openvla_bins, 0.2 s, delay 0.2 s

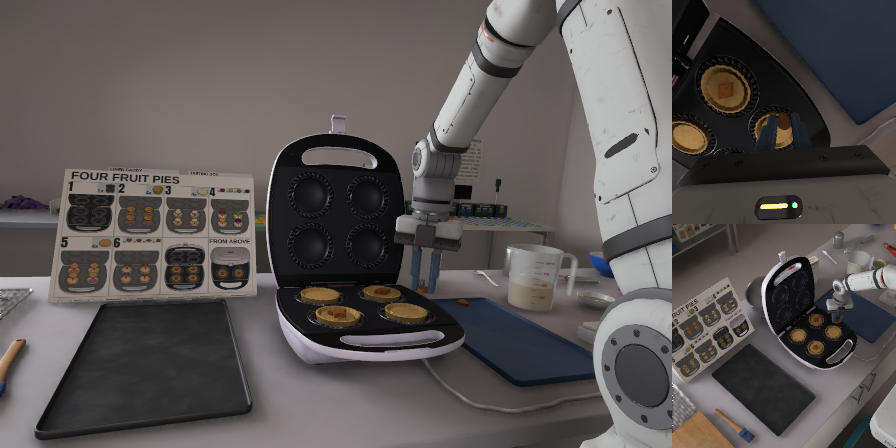R 158 110 781, -7 99 15, 92 12 -36, 19. Base. Camera 327, 7 -99 -15

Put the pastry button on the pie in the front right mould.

124 136 126 128 125 128 39 128 128 128
